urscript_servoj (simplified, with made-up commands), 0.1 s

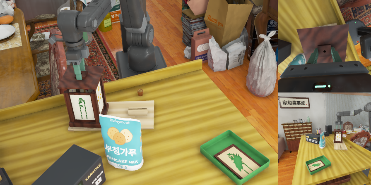R joints 27 30 63 0 87 -100, 492 -289 1107, 0 0 -100, -96 29 0, 42. Torso joints 414. Camera 1731 -189 1906, -80 8 -60, 15 99 -8
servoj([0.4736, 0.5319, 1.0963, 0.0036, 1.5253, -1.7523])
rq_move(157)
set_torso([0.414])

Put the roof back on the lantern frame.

servoj([0.4719, 0.5343, 1.1080, 0.0038, 1.5110, -1.7508])
rq_move(169)
